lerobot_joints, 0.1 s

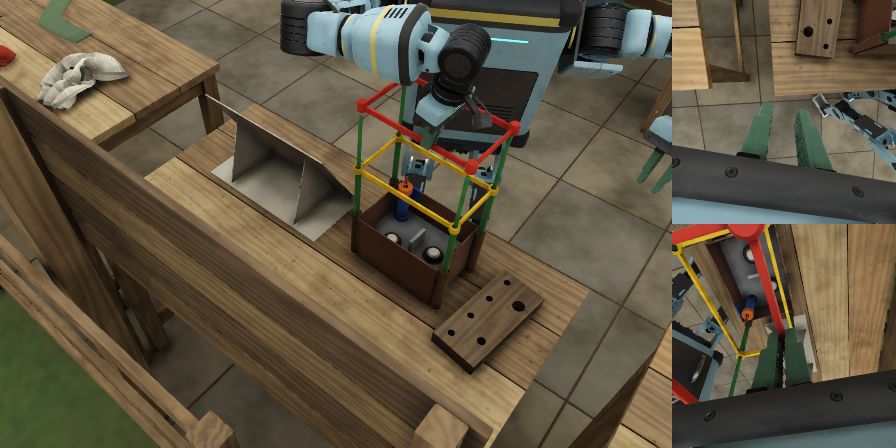R joints 126 22 -90 94 -65 107 -163, 411 -98 484, -10 -16 -98, 84 -54 0, 5. L joints 145 86 -120 130 101 -81 -2, 352 351 391, 21 -21 -96, -71 -70 0, 24. Torso joints 496. Base. Camera 1245 -132 1195, -64 -11 -76, -17 99 0
{"right_j1.pos": 125.5, "right_j2.pos": 22.0, "right_j3.pos": -90.1, "right_j4.pos": 94.2, "right_j5.pos": -65.3, "right_j6.pos": 107.0, "right_j7.pos": -163.5, "right_grip.pos": 5, "left_j1.pos": 145.5, "left_j2.pos": 86.0, "left_j3.pos": -119.5, "left_j4.pos": 129.7, "left_j5.pos": 100.8, "left_j6.pos": -81.2, "left_j7.pos": -1.6, "left_grip.pos": 22, "t1.pos": 495.8, "forward.pos": 0.0, "left.pos": 0.0, "turn_left.pos": 0.0}

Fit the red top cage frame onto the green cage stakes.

{"right_j1.pos": 125.0, "right_j2.pos": 22.8, "right_j3.pos": -90.0, "right_j4.pos": 95.7, "right_j5.pos": -65.8, "right_j6.pos": 105.8, "right_j7.pos": -162.9, "right_grip.pos": 0, "left_j1.pos": 145.5, "left_j2.pos": 86.0, "left_j3.pos": -119.5, "left_j4.pos": 129.7, "left_j5.pos": 100.8, "left_j6.pos": -81.2, "left_j7.pos": -1.6, "left_grip.pos": 22, "t1.pos": 495.8, "forward.pos": 0.0, "left.pos": -0.1, "turn_left.pos": 0.0}
